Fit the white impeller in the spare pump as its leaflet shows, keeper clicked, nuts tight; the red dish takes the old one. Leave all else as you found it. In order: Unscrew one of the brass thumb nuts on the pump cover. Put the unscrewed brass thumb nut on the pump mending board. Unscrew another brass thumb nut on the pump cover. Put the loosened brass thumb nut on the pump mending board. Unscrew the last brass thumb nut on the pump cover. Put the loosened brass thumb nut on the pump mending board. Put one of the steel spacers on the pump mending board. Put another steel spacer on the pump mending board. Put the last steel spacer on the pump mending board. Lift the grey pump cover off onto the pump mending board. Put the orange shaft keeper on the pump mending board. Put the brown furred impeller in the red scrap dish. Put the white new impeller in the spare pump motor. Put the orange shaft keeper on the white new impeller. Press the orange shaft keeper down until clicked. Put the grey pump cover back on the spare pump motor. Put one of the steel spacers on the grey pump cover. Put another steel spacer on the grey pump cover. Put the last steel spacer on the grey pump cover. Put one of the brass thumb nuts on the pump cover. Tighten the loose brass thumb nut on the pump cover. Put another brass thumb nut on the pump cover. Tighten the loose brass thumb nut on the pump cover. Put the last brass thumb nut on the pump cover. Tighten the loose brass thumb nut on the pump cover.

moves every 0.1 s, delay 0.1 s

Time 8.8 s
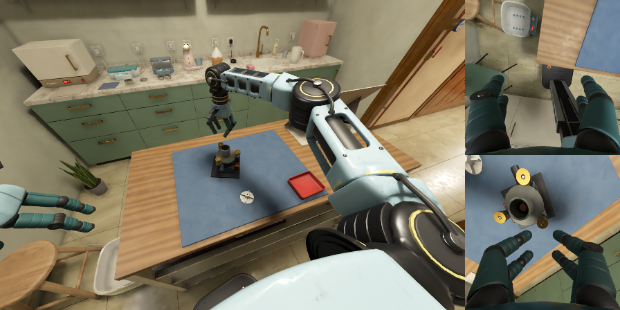C547 R489605383500600500409500541031t519477631i519523631m481523631r481476631e544545330 L417572272500600500588500547112t519566631i519434631m481434631r481566631e380530206 E472547

R501533498500499500500
R500529497
R501521498
R501513499
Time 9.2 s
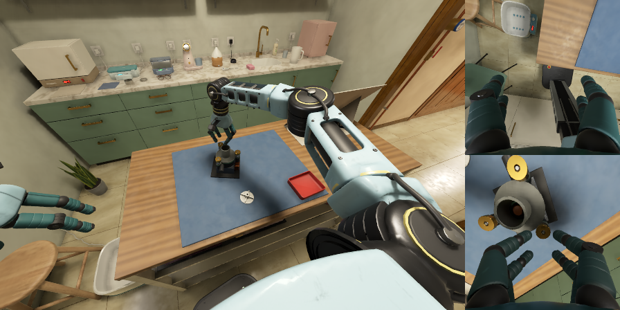C547 R488615383500600500408500540031t519477631i519523631m481523631r481476631e544549331 L417572272500600500588500547112t519566631i519434631m481434631r481566631e380530206 E472547

hold
hold
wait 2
R501499499500499500500t500505500i500495500m500495500r500505500
R500499499
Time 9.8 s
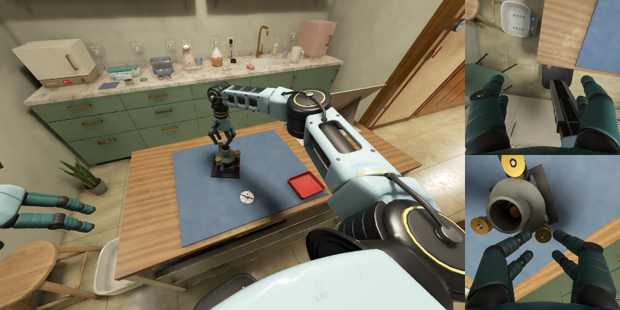C547 R489617383500600500408500540031t519477631i519523631m481523631r481477631e544550331 L417572272500600500588500547112t519566631i519434631m481434631r481566631e380530206 E472547

R500499499500498500500t500505500
R500499499500498500500t500505500i500495500m500495500r500505500
R501499499500498500500t500504500i500499500m500495500r500505500
R501500499500498500500t500503499i500496499m500496499r500504499
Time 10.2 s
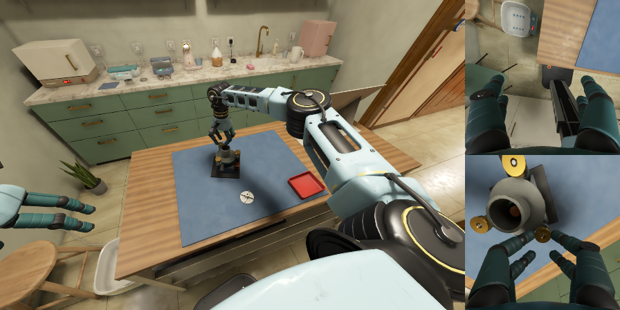C547 R488617383500600500407500538021t519482631i519519631m481518631r481482631e544550331 L417572272500600500588500547112t519566631i519434631m481434631r481566631e380530206 E472547

R501500499500498500500t500508497i500486495m500489496r500511496
R500500499500495500500t500514494i500477490m500482491r500518491
R497499499500479500500t500515493i500475488m500481490r500519490
R494499499500460500500t500516493i500474488m500485492r500515492
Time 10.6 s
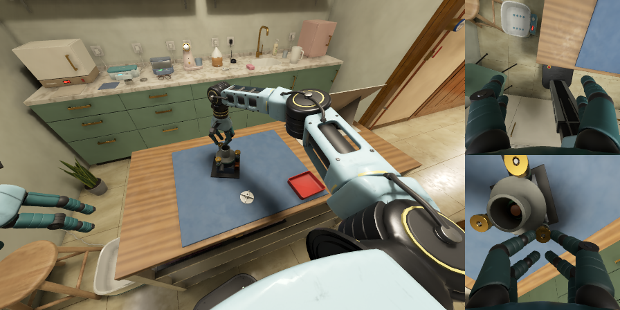C547 R488617383500600500406500534018t519484631i519518631m481506627r481494627e543550331 L417572272500600500588500547112t519566631i519434631m481434631r481566631e380530206 E472547

R492499499500446500500m500488495r500512495
R491499498500440500500
R491499496500439500500
R491499494501438501500
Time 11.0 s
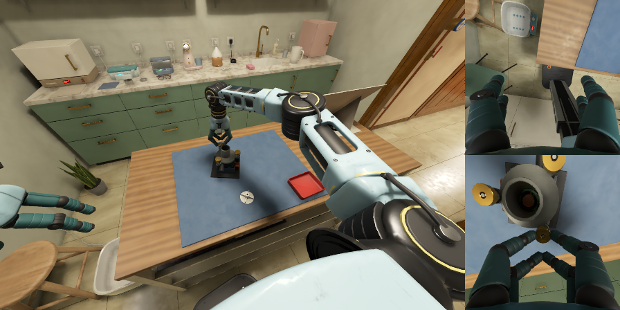C547 R486617383500600499403500475017t519484630i519518631m481506627r481494627e540551330 L417572272500600500588500547112t519566631i519434631m481434631r481566631e380530206 E472547

R492499492501438501500
R493499491500438500500
R495499490500439500500
R497499489500442500500
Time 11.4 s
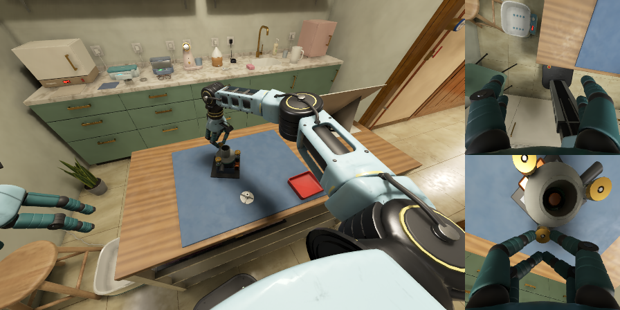C547 R483617381500600500443500418017t519484630i519517631m481506627r481494627e539552330 L417572272500600500588500547112t519566631i519434631m481434631r481566631e380530206 E472547

R498499491500458500500
R500499494
hold
hold
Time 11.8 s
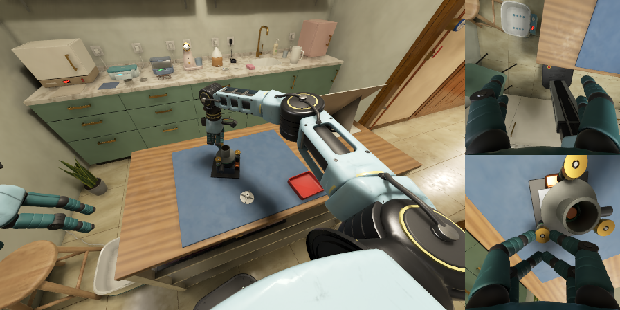C547 R482617380500600500485500401017t519484631i519517631m481506627r481494627e540552330 L417572272500600500588500547112t519566631i519434631m481434631r481566631e380530206 E472547

hold
Rt500513495i500481492m500491495r500509495
R501499499500505500500t500504499i500494498m500497499r500503499
R502499501500522500500t500499500i500501500m500501500r500499500
R503499504500541500500t500497500i500503500m500503500r500497500e494497499 Le500500502
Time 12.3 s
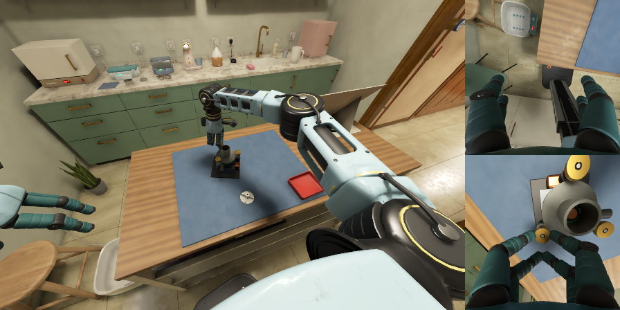C547 R482617380500600500483500401019t519483631i519518631m481506628r481494628e540552330 L417572272500600500588500547112t519566631i519434631m481434631r481566631e380530206 E472547

R505499506500556500500t500495500i500505500m500505500r500495500
R507499507500561500500t500495500i500506500m500511502r500489502
R508499507500563500500t500495500i500503500m500512503r500488503
R509499505500563500500t500499500m500510503r500490503
